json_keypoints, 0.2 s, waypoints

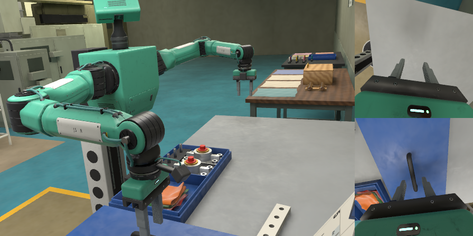R 556 -692 132, -1 1 -100, -3 -100 -1, 44. L 507 403 180, -1 0 -100, 100 0 -1, 50. Base. Camera 871 -1184 526, -42 87 -27, 91 41 -7
{"right": {"points": [556.6, -693.6, 251.5, 556.7, -660.4, 131.9, 554.6, -723.9, 131.2]}, "left": {"points": [508.3, 402.6, 300.4, 542.3, 403.0, 180.0, 471.9, 402.7, 180.7]}, "base": [0.0, 0.0, 0.000]}

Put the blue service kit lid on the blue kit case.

{"right": {"points": [560.1, -692.2, 236.3, 560.3, -660.9, 116.7, 557.8, -720.4, 116.0]}, "left": {"points": [508.1, 402.8, 300.4, 542.1, 403.0, 180.1, 471.7, 402.7, 180.8]}, "base": [0.0, 0.1, 0.000]}
